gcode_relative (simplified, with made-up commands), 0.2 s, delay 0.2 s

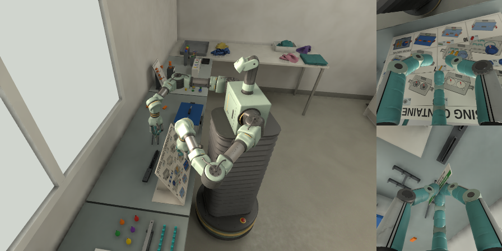R 565 -96 174, 0 0 -100, 95 -31 0, 0, tips 0 -8 147, 6 5 146, -6 5 146. L 398 184 237, -4 -14 -99, -4 99 -14, 24, tips 0 20 147, 18 -10 147, -18 -10 147. Base. Camera 495 1042 1143, -10 -77 -63, -99 11 2

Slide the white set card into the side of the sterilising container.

T1 G91 G1 X-31.4 Y-17.7 Z8.2 A-4.1 B-5.1 C-12.8 S0.5
T2 G91 G1 X0.0 Y-0.3 Z0.1 A0.0 B0.0 C0.0 S24.0
